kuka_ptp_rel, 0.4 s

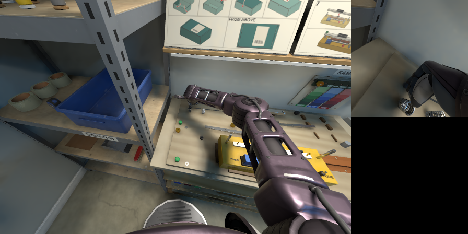R joints 80 22 -100 61 51 -62 80, 665 -144 29, 0 1 -100, 91 -42 -1, 0, tips 17 37 67, 15 40 104, 5 37 62, -8 34 56, -19 33 50. Torso joints 690. Base. Camera 129 -10 549, 66 -4 -75, -7 -100 0

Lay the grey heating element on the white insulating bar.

PTP_REL {A1 -0.28, A2 -2.26, A3 0.48, A4 -2.28, A5 0.12, A6 -0.26, A7 -0.29}
SET_index({index_x 0.3, index_y 1.4, index_z 0.5})
